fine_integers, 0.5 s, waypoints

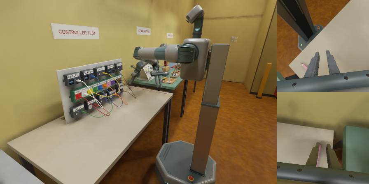R 781 -239 55, 49 0 -87, 0 -100 0, 24. L 372 -136 108, -37 33 -87, 66 75 0, 24. Base. Camera -107 1194 564, 45 -82 -35, -88 -48 1
78135,-23934,5513,-30372,29,-8012,2410,37220,-13648,10765,-9350,-24688,-2550,2408,0,0,0

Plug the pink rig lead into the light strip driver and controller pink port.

78137,-23919,5512,-30380,25,-8013,2410,33120,-23379,5855,-399,-26242,-117,2408,1,1,0
